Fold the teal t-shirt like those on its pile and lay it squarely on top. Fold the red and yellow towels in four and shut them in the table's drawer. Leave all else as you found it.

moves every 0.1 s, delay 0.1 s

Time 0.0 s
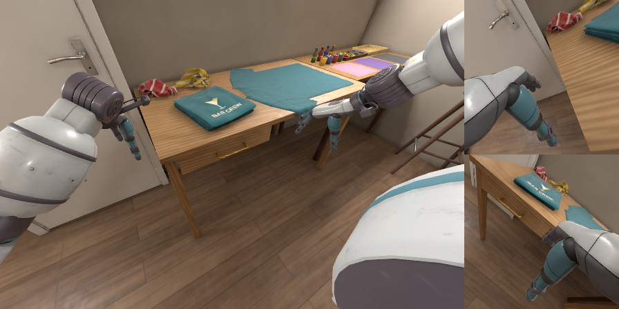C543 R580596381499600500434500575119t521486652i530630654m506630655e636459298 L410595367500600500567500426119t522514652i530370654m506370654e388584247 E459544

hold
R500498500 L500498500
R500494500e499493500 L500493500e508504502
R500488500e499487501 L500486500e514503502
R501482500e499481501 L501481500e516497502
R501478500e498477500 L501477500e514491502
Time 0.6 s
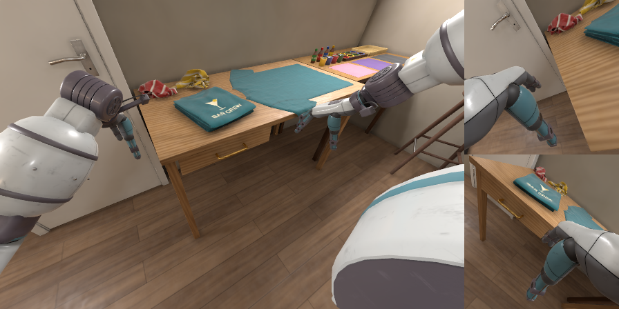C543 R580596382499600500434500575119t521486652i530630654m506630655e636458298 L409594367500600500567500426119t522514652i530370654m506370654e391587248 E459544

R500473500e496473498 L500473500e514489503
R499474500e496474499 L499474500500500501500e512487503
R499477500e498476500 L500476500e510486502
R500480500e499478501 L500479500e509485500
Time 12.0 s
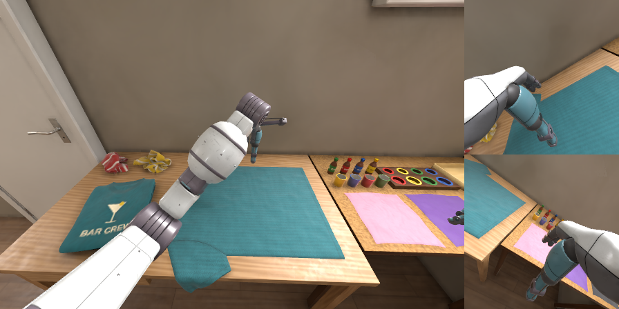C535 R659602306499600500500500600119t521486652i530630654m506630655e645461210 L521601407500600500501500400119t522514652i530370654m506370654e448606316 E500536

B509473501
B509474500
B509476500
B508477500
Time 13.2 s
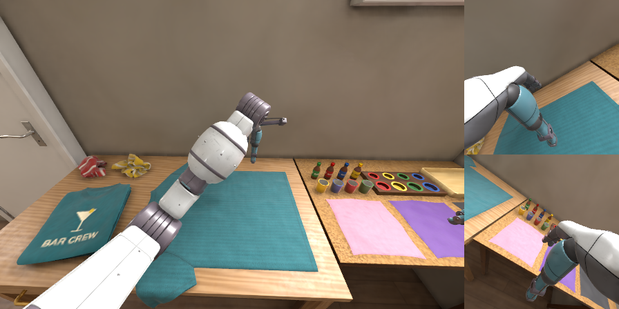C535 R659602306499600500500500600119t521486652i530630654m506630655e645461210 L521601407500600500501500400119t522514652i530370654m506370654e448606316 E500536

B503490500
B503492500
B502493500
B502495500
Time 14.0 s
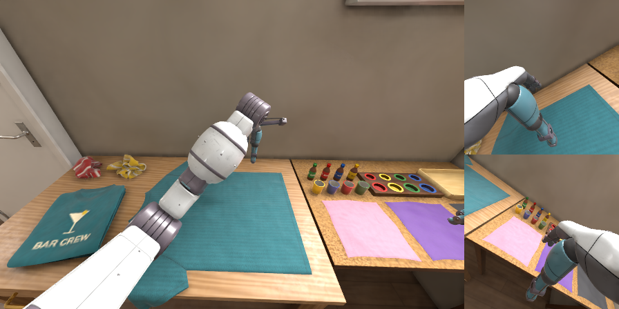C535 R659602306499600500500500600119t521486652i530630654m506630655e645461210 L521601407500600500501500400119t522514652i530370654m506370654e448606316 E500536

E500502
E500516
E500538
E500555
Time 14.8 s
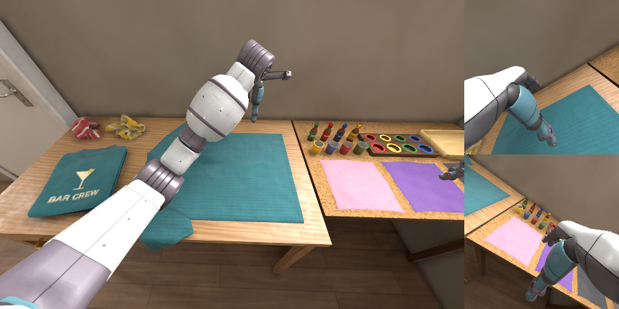C547 R659598308499600500500500600119t521486652i530630654m506630655e645457213 L521597410500600500501500400119t522514652i530370654m506370654e448602319 E500548

hold
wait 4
L501500501501501500500
L502501504501502501500e493494504
L503502506502504502500e486488507
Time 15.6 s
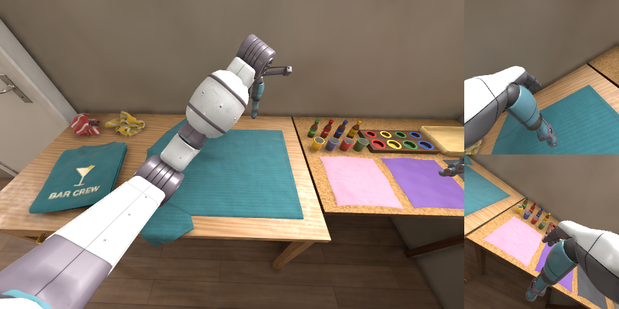C548 R659597309499600500500500600119t521486652i530630654m506630655e645457213 L522596410500600501500501400119t522514652i530370654m506370654e448602319 E500549

L503503509503505502500e480483510
L503506511504507502500e476480510
L499510513503507503500e471476511
L494513515503507503500e467471511
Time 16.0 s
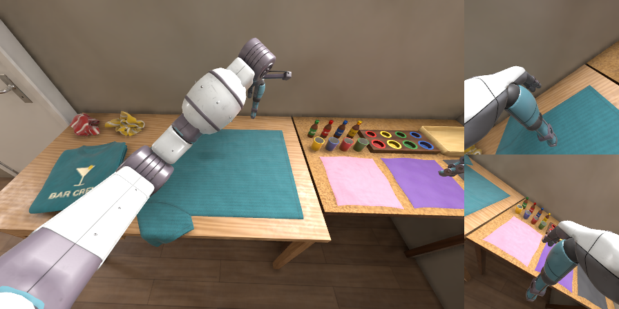C548 R659597309499600500500500600119t521486652i530630654m506630655e645457213 L523599414496600505492505400119t522514652i530370654m506370654e441595322 E500549

L488517517502507502500e462468510
L480520519501507501500e459465509
L469523519499505501500e457463507
L459525520498503501500e456461504
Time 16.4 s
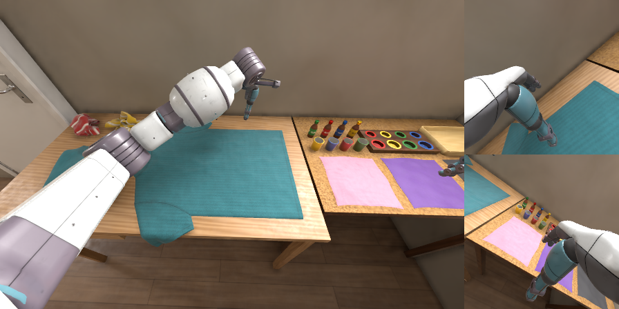C548 R659598309499600500500500600119t521486652i530630654m506630655e645457213 L518605421492599508483507402119t522514652i530370654m506370654e426582327 E500549

L450525521498501499500e455460501
L443524520497498498500e455461497
L436521519497496497500e456462494
L433517518497495497500e460464492
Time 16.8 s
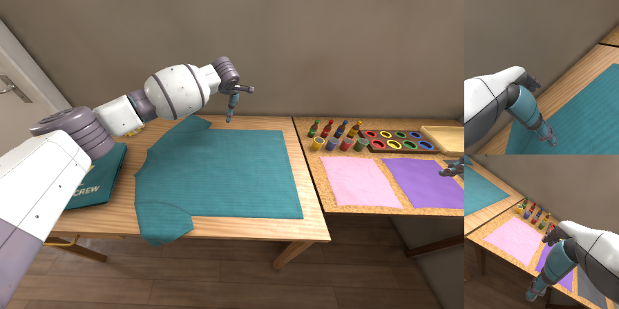C548 R659597308499600500500500600119t521486652i530630654m506630655e645457213 L496616429491600505483503402119t522514652i530370654m506370654e409566327 E500549

L432514516497494496500e463467490
L436511513498494496500e467471489
L441508510499494496500e471476489
L450505508499494496500e476480489
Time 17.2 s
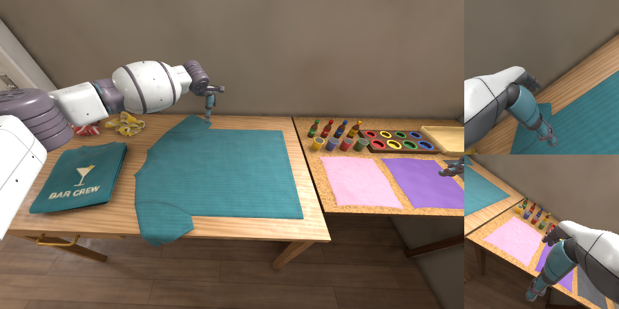C548 R659597309499600500500500600119t521486652i530630654m506630655e645457213 L473621435495600501490501401119t522514652i530370654m506370654e394553324 E500549

L459503506499495497500e482485492
L471502504500496498500e488489495
L484502501e493494497
L494499501500499500500
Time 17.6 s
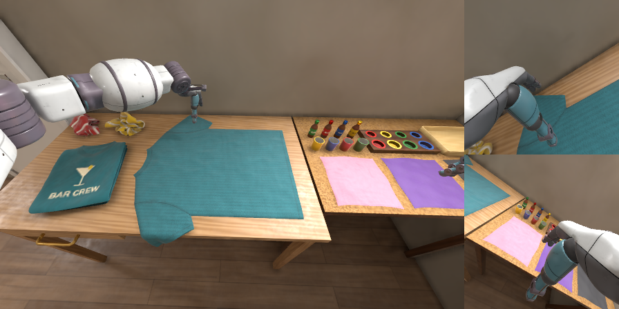C548 R659597308499600500500500600119t521486652i530630654m506630655e645457213 L455623437500600500497500400119t522514652i530370654m506370654e386546320 E500549

hold
hold
hold
R493500505t500502501i500498501m500498500 Lt500498501i500502501m500502500
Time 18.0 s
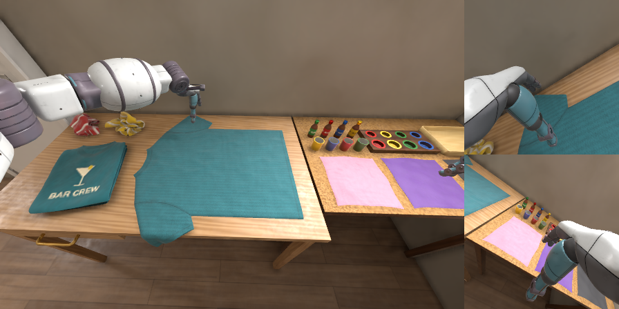C548 R659597308499600500500500600119t521486652i530630654m506630655e645457213 L454623437500600500497500400119t522514652i530370654m506370654e385545320 E500549

R485501511t500505501i500495501m500494500 Lt500495501i500505501m500506500
R480502515t500508501i500492501m500491500 Lt500492501i500508501m500509500
R479502516t500510501i500491500m500490500 L500501500t500490501i500509500m500510500
R478502517500501500500t500510500i500490500m500490500 Lt500490500i500510500m500511500
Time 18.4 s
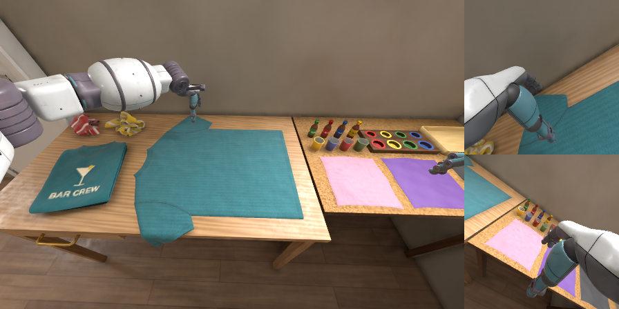C548 R653598313500600500500500600109t522493653i530622655m506623654e645457215 L454623437500600500497500400109t522507653i530378655m506377654e386545320 E500549

R476502519t500511500i500490500m500489500 Lt499489500i500510500m500511500
R474502521t500511500i500490500m500489500 Lt499489500i500510500m500511500
R472503522t500511500i500489500m500489500 Lt500489500i500511500m500511500
R471504524t500511500i500489500m500489500 Lt500489500i500511500m500511500
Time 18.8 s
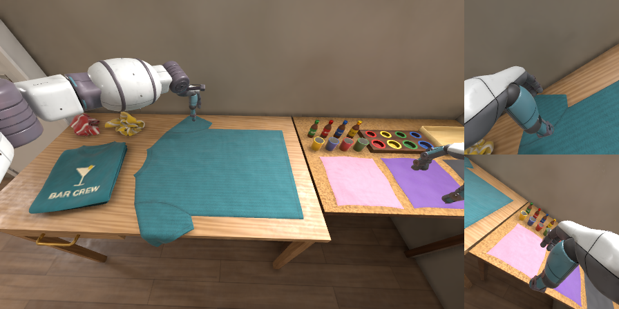C548 R643599321500600500501500600083t522507653i530609655m506609654e646459221 L454623437500600500497500400082t521493653i530391655m506391654e385545320 E500549

R471504526t500501500i500499500m500499500 Lt500501500i500499500m500501500
R470504527501501500500t500511500i500494500m500496500 Lt500494500i500504500m500502500
R469505528t499500500i500498500 Lt500501500i500501500m500502500
R468506529t500503500i500495500m500495500 Lt500497500i500504500m500505500
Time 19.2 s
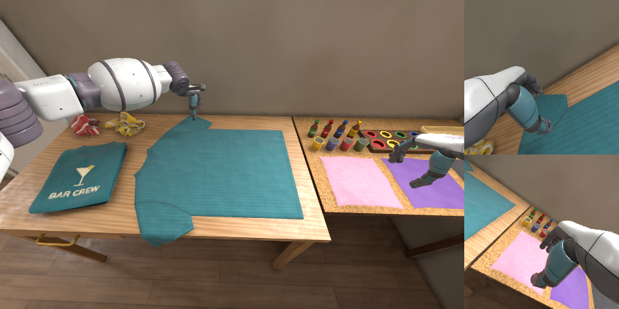C548 R631601331500600500502500600066t522516653i530601655m506603655e649462230 L454623437500600500497500400070t521487653i530397655m506397654e385545320 E500549

R468505531t500503500i500497500m500498500 Lt500496500i500504500m500504500
R468506533500501500500t501515498i500490499m500496499e501512536 Lt501489499i500507499m500503499
R468506534t500501500i500499500m500498500e499511538 Lt500500499i500501500m500501500
R468506534i500502500m500499500e498513538 Lt499500500i501500500
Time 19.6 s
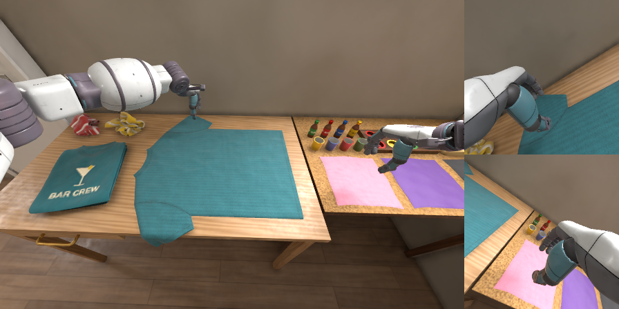C548 R619603342500600500502500600057t522521653i530596655m506599654e650467243 L454623437500600500497500400060t522482653i530402655m506401654e385545320 E500549

R469506535e497514538 Lt499503500i500499500
R471507535e494514540
R471507537e491513540
R471508537e487512541
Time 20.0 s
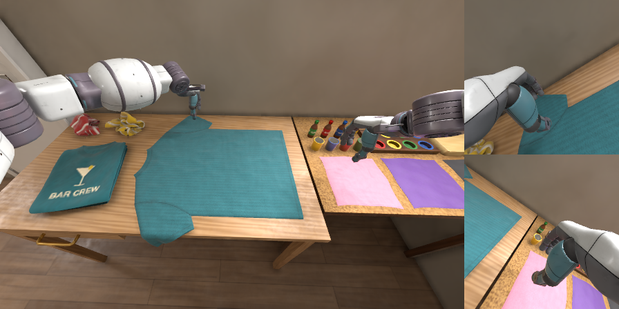C548 R606606357500600499502501600060t521518653i530598655m506598654e647471260 L454623437500600500497500400060t521483653i530402654m506401654e386545320 E500549

R472509537501500500500e484511541
R473508538e484512539
R473508537e492522534
R474509537e500532529
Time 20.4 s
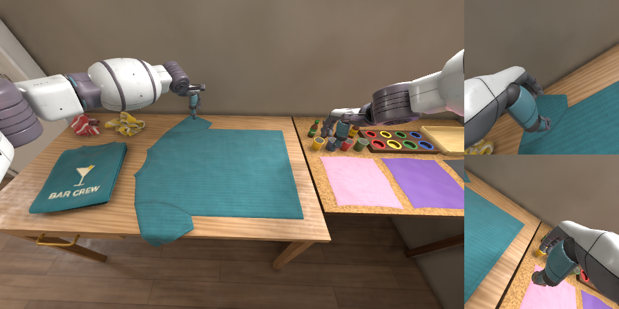C548 R594609372500600499502501600060t521518653i530598655m506598654e639474278 L454623437500600500497500400060t521483653i530402654m506401654e386545320 E500549

R476510536e502534526
R478510536e500533525
R478509535e498531524
R479509534e494527524
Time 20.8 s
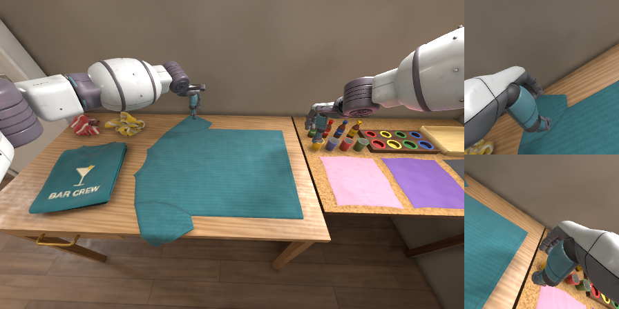C548 R582613387500600499502501600060t521518653i530598655m506598654e637486290 L454623437500600500497500400060t521483653i530402654m506401654e385545320 E500549

R480509533e494529523
R482509532501501500500e496533521
R484510531e498534518
R486509529e495529517
